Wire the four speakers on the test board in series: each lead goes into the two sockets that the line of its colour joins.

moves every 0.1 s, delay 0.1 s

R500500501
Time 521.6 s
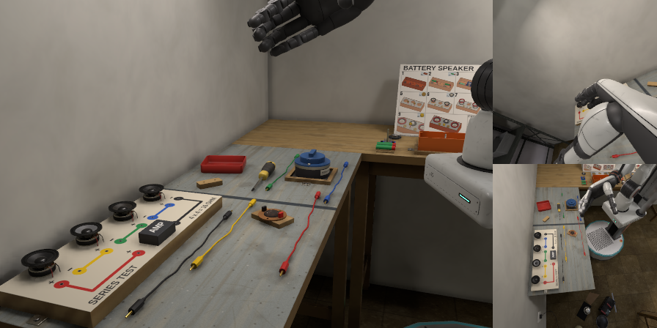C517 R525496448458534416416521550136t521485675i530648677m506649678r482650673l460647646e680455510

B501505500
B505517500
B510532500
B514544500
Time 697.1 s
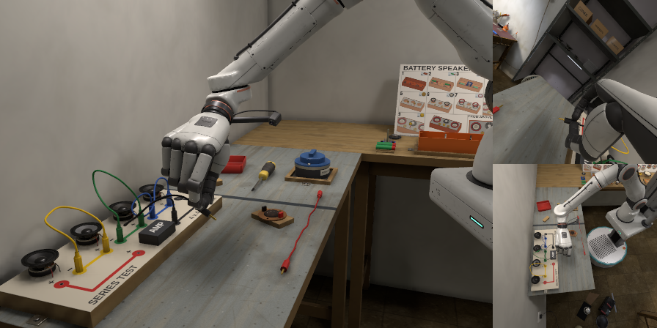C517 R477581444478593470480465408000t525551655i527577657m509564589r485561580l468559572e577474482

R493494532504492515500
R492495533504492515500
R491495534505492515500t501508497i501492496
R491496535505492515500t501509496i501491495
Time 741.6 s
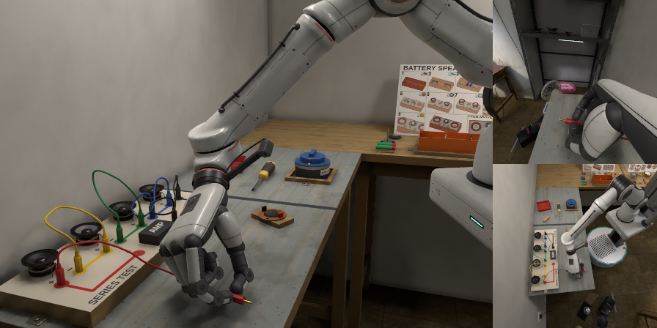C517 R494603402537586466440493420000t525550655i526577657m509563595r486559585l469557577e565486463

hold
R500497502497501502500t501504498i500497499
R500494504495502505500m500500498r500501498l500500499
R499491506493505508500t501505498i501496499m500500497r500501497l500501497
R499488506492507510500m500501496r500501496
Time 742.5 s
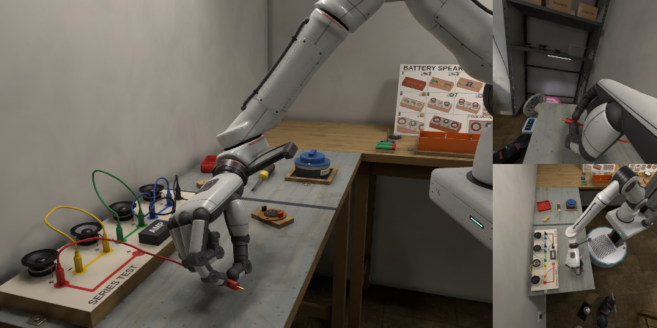C517 R491597405513585449435469431000t525550654i526577657m509564591r486560581l469559573e571479468

R499486506499510515500t501509496i501492496
R498487506502510515500
R497487506504510515500
R497488505505509514500m500500499
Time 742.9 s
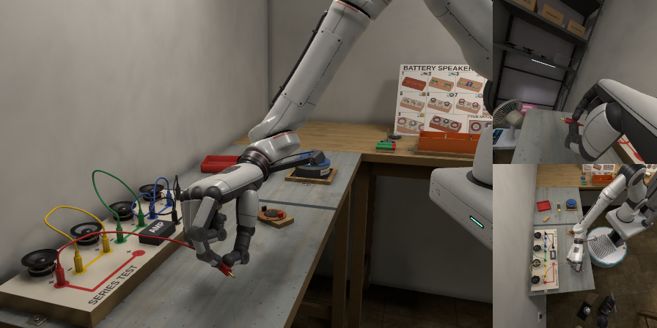C517 R489591408485584448434452442000t525551654i526577657m510564590r486561580l469559572e578472468

R496489505507509514500
R495490506509510513500
R495491506510509512500
R495492506511509512500
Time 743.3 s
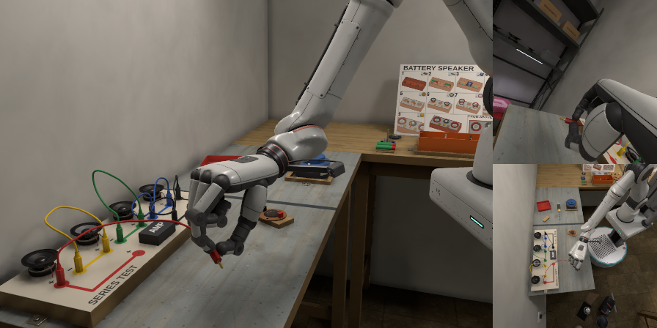C517 R485586411460583460437444447000t525551654i526577657m510564589r486561580l469559572e585466466

R494492506512509511500
R493492506513509510500
R492492506514509510500
R492494506514508509500
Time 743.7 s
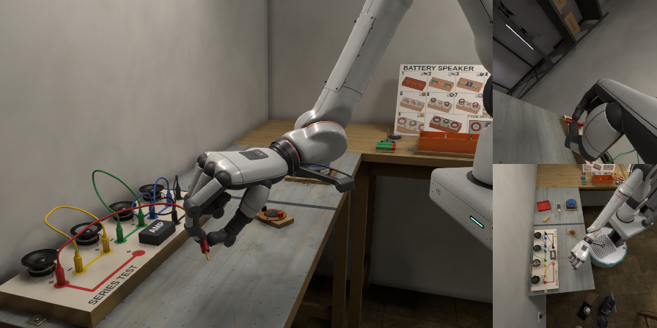C517 R481583415443580481439443445000t525551654i526577657m510564589r486561580l469559572e590463462

R491494506514509507500i501493496
R490494507515509506500i502492496
R490494507515509505500
R489494507514509504500
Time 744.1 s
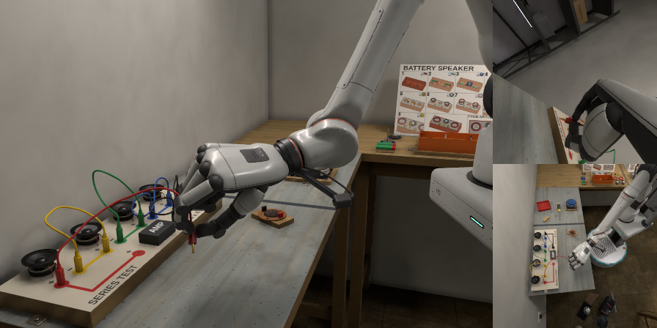C517 R476581418433574505438448442000t525551654i526577657m510564589r486561580l469559572e592462457

R489494507514509502500
R489495507514509501500
R488495508513509500500
R487496509512509499500
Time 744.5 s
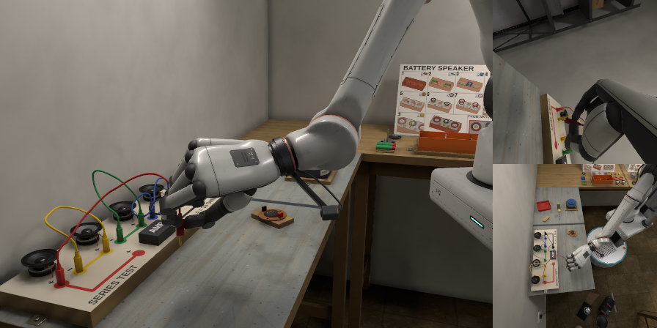C517 R471578423433568529431458441000t525551654i527577657m510564589r486561580l469559572e593463453

R487496509512509498500
R487496509511509497500
R486496509509509496500
R485497511508509495500t502510495
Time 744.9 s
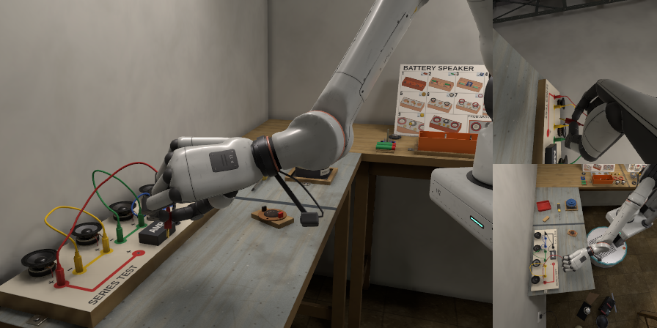C517 R466577427441564550422471444000t525551654i527577657m510564589r486561580l469559572e590466449

R484498513507509493500
R482500514505508493500
R480504516504506493500
R480509517503505493500
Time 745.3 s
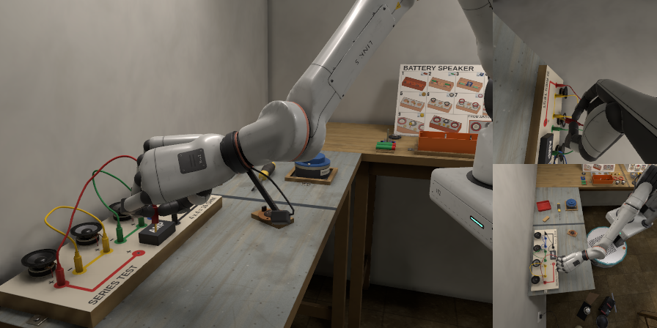C517 R459577433455563563413485453000t526551654i527577657m510564589r486561580l469559572e585470446

R481515517501503496500
R484520516500501499500
R487520514
R490515511
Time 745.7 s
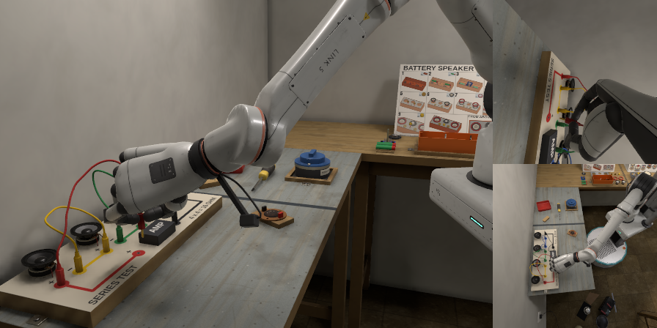C517 R451584440463564567410493457000t526551654i527577657m510564589r486561580l469559572e578477446

R495507506
R499501502t501508496i500493496r499500499
Rt501505498i500496498
Rt501504498i500497498
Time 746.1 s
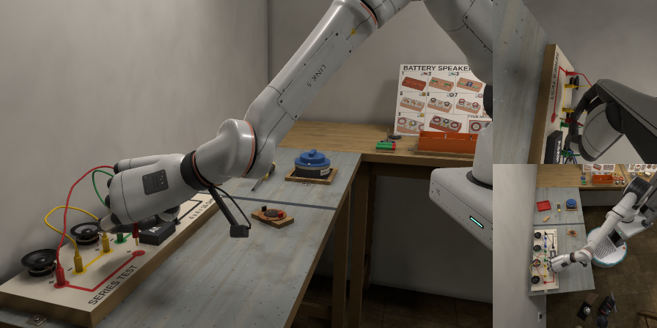C517 R448589442463564567410492457000t526551654i527577657m510564589r486561580l469559572e575480447

Rm500500501r500500501
Rl501500501
hold
hold
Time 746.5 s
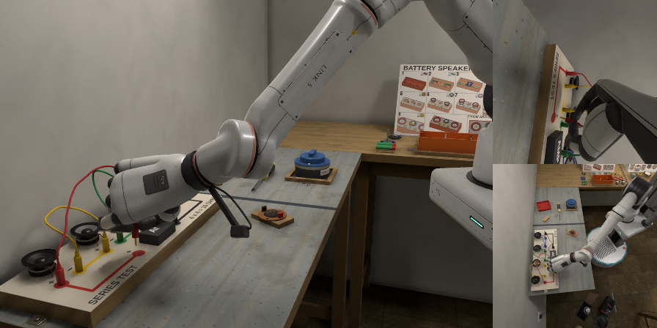C517 R448589442462564567410492457000t526551654i526577657m510564589r485561580l469559573e575480447

R502505502
R502510503
R502509502t500505498
R501504501
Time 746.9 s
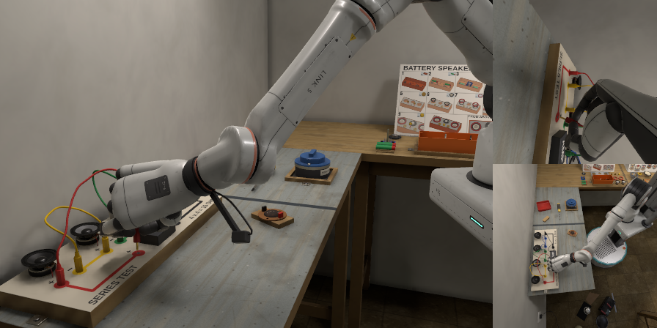C517 R448592443462564567410492457000t526551654i526578657m510564589r485561580l469559573e574481447

R501501500
Rm500500501
R502499500
R503500500
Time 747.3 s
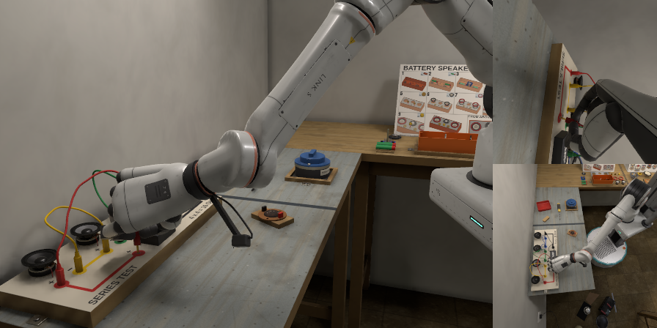C517 R448593443462564567410492457000t526551654i526578657m510564590r485561580l469559573e573482446

R503501499
R502501497
R502501495
R502501495
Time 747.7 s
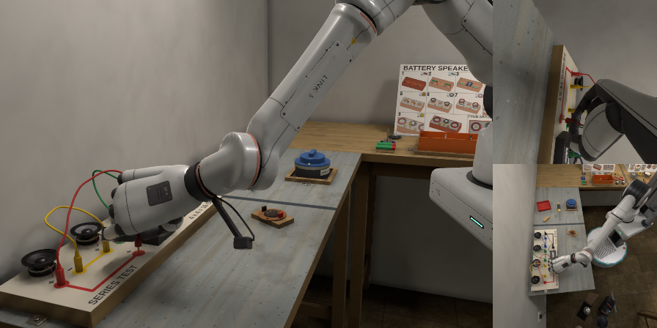C517 R449593441462564567410492457000t525551654i526578657m510564590r485561580l469559573e573482446

R502501497
hold
hold
hold
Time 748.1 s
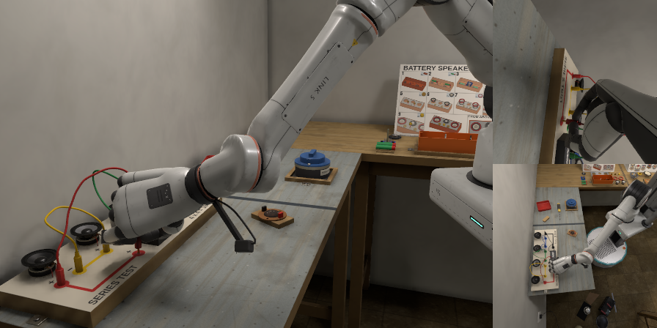C517 R449594440462564567410492457000t525551654i526578657m510564590r485561580l469559573e573483445

hold
hold
hold
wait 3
Rt501508496i501493497m500499501r500499501l501499501
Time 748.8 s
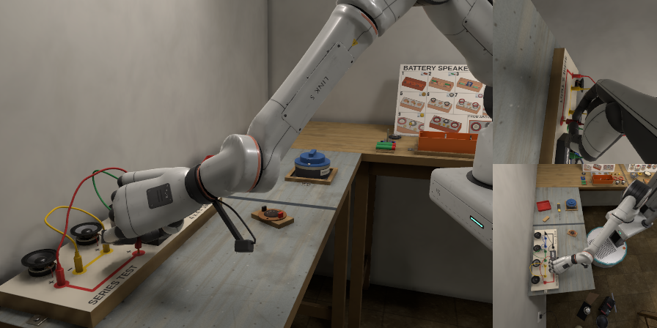C517 R449594440462564567410492457000t525551654i526578657m510564590r485561580l469559573e573483445

Rt502512494i502488494
Rt503515493i503486493
R500500501i503485492m500501499r500501499l500501499
R500502501t502517491i503484491r500501498
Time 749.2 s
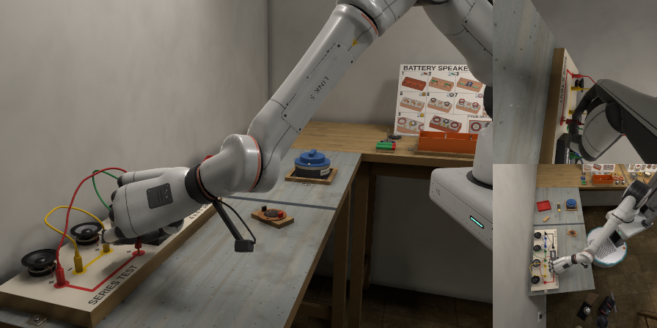C517 R449594440462564567410492457000t526551654i526578658m510563591r486560581l469558574e573483445

R501504501t502520490i503481489
R501505501t504523487i505478486m500500499
R502506501t504526486i505476484
R502506501t505528483i506473481
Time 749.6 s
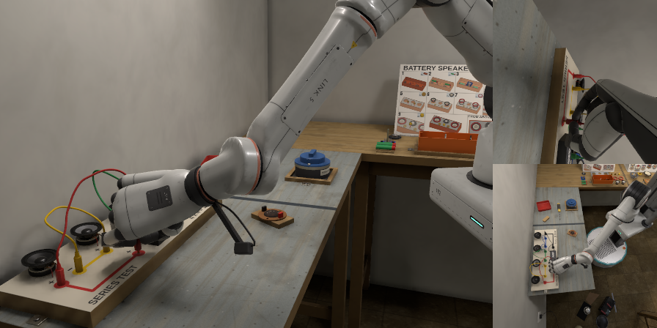C517 R449595440462564567410492457000t525552654i526578658m510564590r486561580l468559573e573483445

R502506502t505531481i507470479
R502506502
hold
Ri507470478
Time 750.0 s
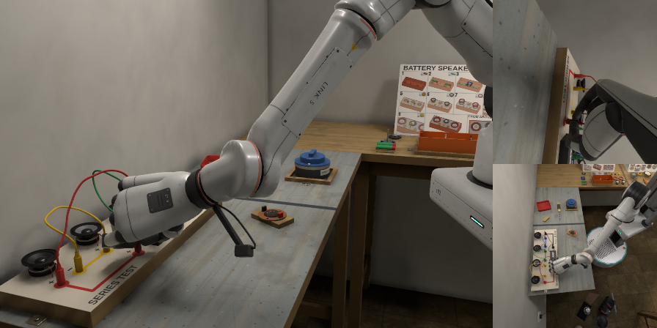C517 R449596440462564567410491457000t525552654i526578658m510564589r486561580l468559573e572484445

hold
R502504502t504523487i505476485
R501501501t502508496i502491495
R501498501t500499500i500501500
R501498502t500499500
R500498503t500498500i500503500
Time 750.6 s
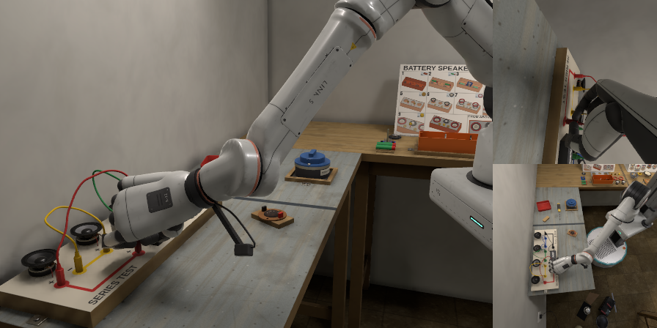C517 R449596440462564567410492457000t525551655i526578658m510564589r486561580l468559573e573484445

R500499503t500497500i500503500
R500499503t500495500i499506500m500499502r500499502l500499502
Ri499506499m500499508r500498506l500500504
Rt499499500i499503499m499499508r500498505l501499505
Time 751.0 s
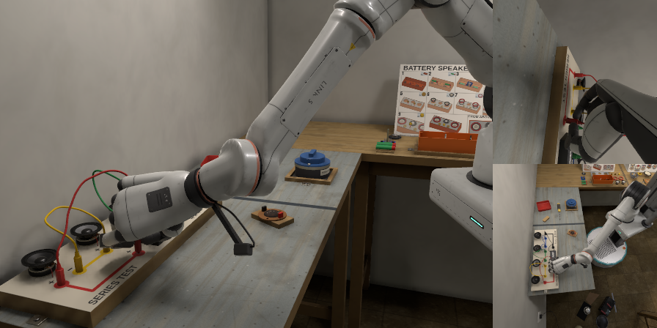C517 R449596441462564567410492457005t525547654i525584658m510563590r486560581l468559574e572484445

R501498501t500502500i500500499m499500509r500496506l502497508
Rm499499508r500497505
R501499501t500504500i501496499m500500508r500499508l501498506
Rt500505500i501494499m500500505
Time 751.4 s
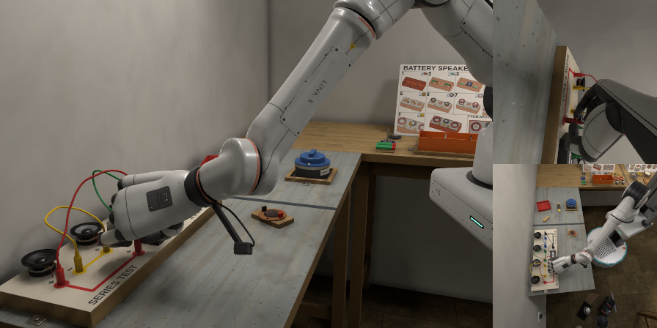C517 R449595441462564567410492457004t525548654i525586657m509561602r486556589l470556582e573483445

hold
Rt500499500i500495500
Rt501504497i501495497m500500499r500500499
Rt502516492i503484491m500500496r500501496l500500497
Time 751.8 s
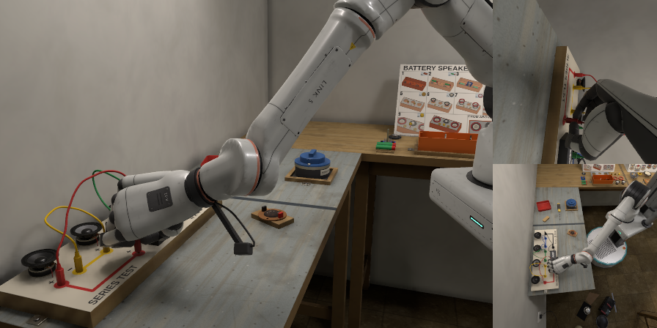C517 R449595441462564567410492457000t524550655i526581657m509562605r486557594l470556584e572483445

Rt504528484i506475483m500500495r500500496l501500496
Rt504529483i506473482m500500495r500500496l501501496
Rt504529483m500500495r500500496l501501496
Rm500500496r500500496
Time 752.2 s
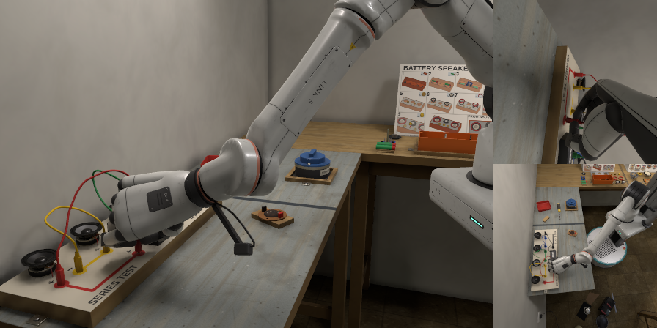C517 R449596441462564567410492457000t525552654i526579656m509562600r486557589l470556580e572484445

R501499501m500500496r500501496l501501497
Rm500500496r500501496l500501497
R501500501
R501502501m500500496r500501496l500501497
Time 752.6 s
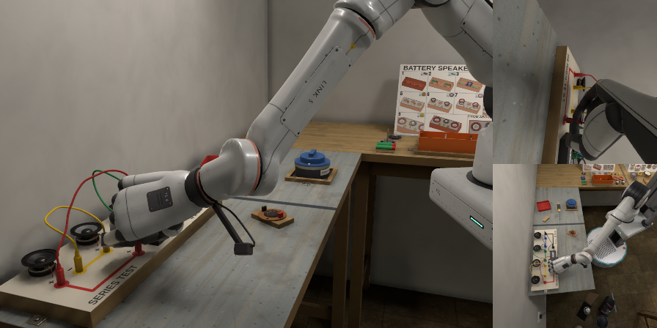C517 R449596441462564567410492457000t524553654i526579656m509562594r486558584l470558576e572483445

R502504502
R502506502m500501497r499501497l500501497
R503508503
R503510503m500502498r499502499l500501499
